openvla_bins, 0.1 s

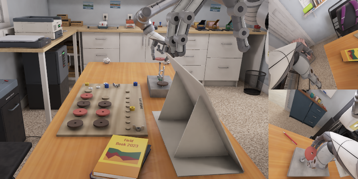R 143 -173 1353, -1 94 34, 95 12 -30, 50, tips 13 17 134, 26 84 136, 7 83 135, -11 46 60. L 118 -71 392, -1 94 34, 96 -8 27, 104, tips 9 10 133, 25 -112 135, 6 -113 135, -11 -113 131. Base. Camera 453, 2 -94 -34

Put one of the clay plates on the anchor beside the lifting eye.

128 130 129 128 128 128 86 128 128 128 128 128 128 128 128 128 128 128 128 128 128 128 128 128 128 255 128 128 128 128 128 128 128 128 128 128 128 128 128 128 128
